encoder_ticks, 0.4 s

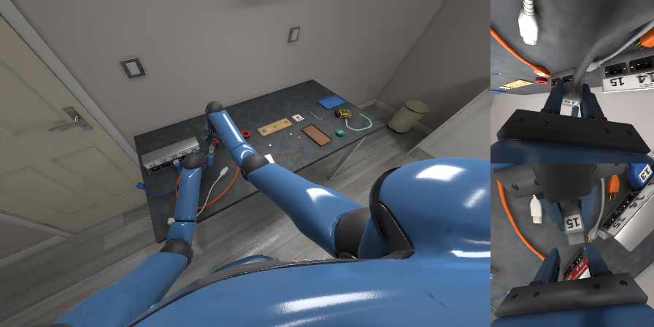R joints -12 52 50 6 -94 45, 719 -53 142, 11 13 -99, 52 84 17, 49. L joints -19 21 87 4 -59 -15, 681 -12 110, 68 -31 -66, 51 85 13, 33. Torso joints 662. Camera 100 -22 779, 57 -18 -80, -31 -95 0
1908,2643,2612,2113,981,2560,49,1826,2283,3034,2096,1375,1876,33,662

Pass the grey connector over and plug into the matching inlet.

1960,2601,2659,2050,1033,2361,49,1833,2319,2992,2002,1292,2079,0,662
